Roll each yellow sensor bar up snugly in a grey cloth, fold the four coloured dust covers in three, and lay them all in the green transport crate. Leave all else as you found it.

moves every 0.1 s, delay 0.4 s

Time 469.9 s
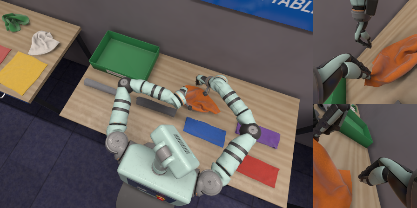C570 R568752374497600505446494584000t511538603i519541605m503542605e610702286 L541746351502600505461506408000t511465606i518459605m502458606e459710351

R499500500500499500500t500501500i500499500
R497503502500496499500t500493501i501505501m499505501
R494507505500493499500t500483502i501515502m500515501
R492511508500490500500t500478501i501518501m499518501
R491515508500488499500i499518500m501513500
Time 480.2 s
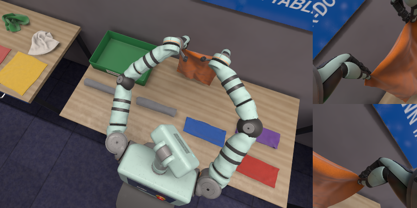C570 R587695382516596521559474576000t513531605i518541605m504541605e591667283 L540695401515597521445526421000t510466606i518460605m502458606e461697349

hold
hold
hold
hold
hold
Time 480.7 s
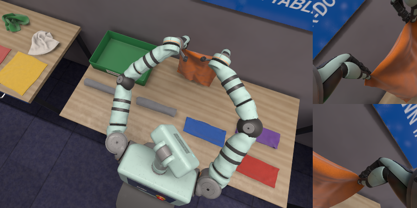C570 R587695382516596521559474576000t513531605i518541605m504541605e591667283 L540695401515597521445526421000t510466606i518460605m502458606e461697349

hold
hold
hold
hold
hold
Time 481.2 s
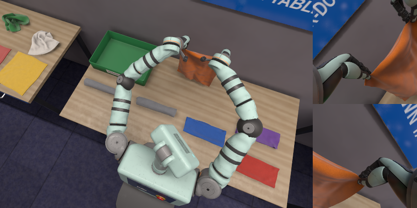C570 R587695382516596521559474576000t513531605i518541605m504541605e591667283 L540695401515597521445526421000t510466606i518460605m502458606e461697349

hold
hold
R501500501 L500500501501500500500
R502502503501500499500 L501502504501500499500
R503504506502500499500 L502505507502500499500
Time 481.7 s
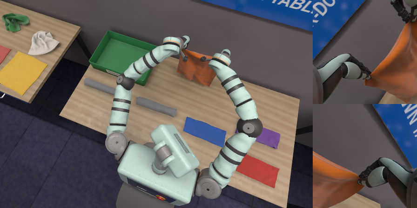C570 R587695382516596521559474576000t513531605i518541605m504541605e591667283 L540695401515597521445526421000t510466606i518460605m502458606e461697349

R505506509502500499500 L503506509503500499500
R506506509502500498500 L503506510502500498500
R505507509502500498500e495507507 L503506510502500498500
R505506509503500498500 L504506510503500498500
R504505508503500498500 L503506509503500498500
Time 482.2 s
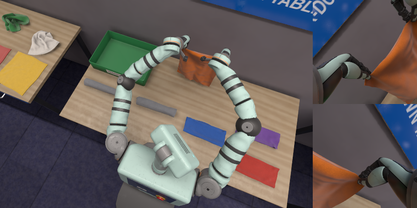C570 R589698385518596523559471576000t513531605i518541605m504541605e591670285 L541698405516596524445529421000t510466606i518460605m502458606e462699349

R504505507 L502505507502500499500
R503503505501500499500 L501503506502500499500
L501501502
hold
R499498498501500500500
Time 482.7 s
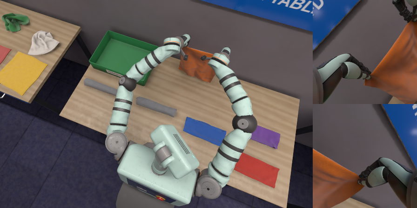C570 R592702391521594526558467575000t513531605i518541605m504541605e589673289 L543702411519594527446533422000t510466606i518460605m502459606e463701349

hold
R500499498
hold
hold
R498501494499500501500 L498501494499500501500
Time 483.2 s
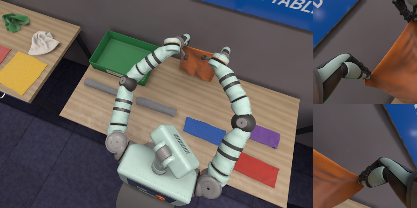C570 R592702391521594527558466574000t513531605i518541605m504541605e589673289 L543702412520594528447535423000t510466606i518460605m502459606e464702349

R496505488498500501500 L495504488498500502500
R494508483498500502500 L493508483497500502500
R492510479497499503500 L492510479496501503500
R492511477496499503500 L491511478496501503500
R491511477495500503500 L491510477495500503500
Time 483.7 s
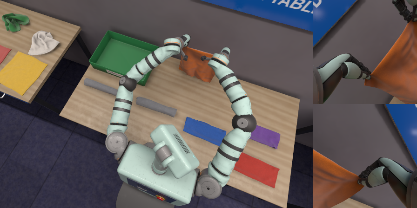C570 R592703390520594526558467575000t513531605i518541605m504541605e590673289 L543703411519594527446533422000t510466606i518460605m502459606e463702349

R491510477495501504500 L490510477495500503500
R491510477495500504500 L490510477495500503500
R491510477496500503500 L491511477495500503500
R491510477496500503500e504495493 L492511477496500503500
R491512478496500503500 L491512478496500503500
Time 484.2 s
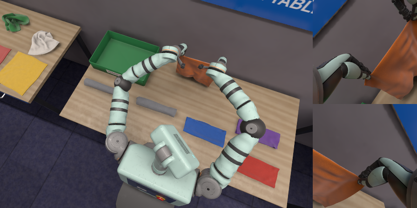C570 R587710379516597520559475577000t513531605i518541605m504541605e596670283 L538710399514597521444525421000t510466606i518460605m502458606e456705350

R492513479496500503500 L491513478496500503500
R492514479496500502500 L491514479496500502500
R492514479497500502500 L492514480497500502500
R492514479497500502500 L492515480497500502500
R492514480497500502500 L492515479497500502500
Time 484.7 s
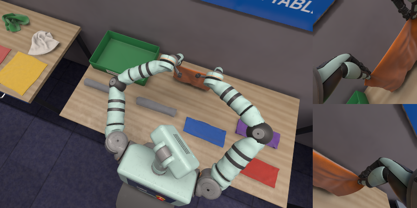C570 R581718366509599513560484578000t513531605i518541605m504541605e600667277 L533718386509599513444516419000t510466606i518460605m502458606e448708351

R492515480498501502500 L492514480497500502500
R492515479498501502500 L492515480497501502500
R492515480497500501500 L492515480497500502500
R492515480497500501500 L492515480
R492516480498500502500 L492516480498500501500
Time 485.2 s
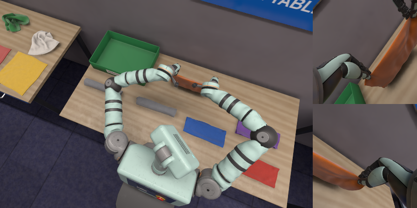C570 R577727355506599509561490579000t513531605i518541605m504541605e603666273 L528727375506599509443510418000t510466606i518460605m502458606e441710350

R493516480498500502500 L492516480498501501500
R493517481498500501500 L493516481498500502500e495510499
R493517482498500501500 L493516481498500502500
R493517482498500501500 L493518482498500501500
R493518483498500501500 L493518483498500501500
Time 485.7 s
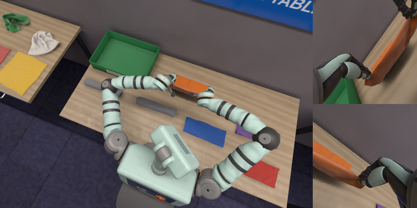C570 R573735345503600505561494579000t513531605i518541605m504541605e605667272 L524735366504600505443506418000t510466606i518460605m502458606e437712350

R493519484 L493518484498500501500
R494519484499500501500 L494519484498500501500
R494520484499500502500 L494521484
R494520485499500501500 L495520486499500501500
R496517488 L496516488
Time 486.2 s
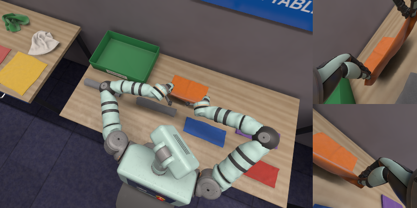C570 R569746336502600502561497579000t513531605i518541605m504541605e605668273 L520746356502600502443503418000t510466606i518460605m502458606e434716349

R497511492499500501500 L497511491499500501500
R498505495499500501500 L498505495
hold
hold
hold
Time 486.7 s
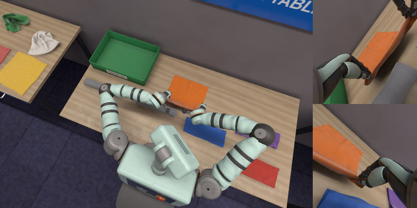C570 R566757329500600500561500579000t513531605i518541605m504541605e605672277 L517757349500600500443500418000t510465606i518460605m502458606e431722348

hold
hold
R500499500 L500498500
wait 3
R502498503498500501500 L502499504498500501500
R504499508496500503500 L505499510496500502500
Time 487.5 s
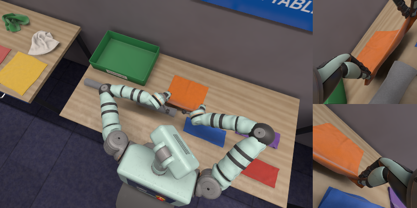C570 R566758328500600500561500579000t513531605i518541605m504541605e605673277 L517758349500600500443500418000t510465606i518460605m502458606e431722348

R506500513496500503500 L507499516496500503500
R508500517497500503500 L509500519497501503500
R508501518 L510502520
R508502518501500499500 L509503519501500499500
R508505517504500496500 L508505518505499497500
R508507516508500494500 L507507517509500494500
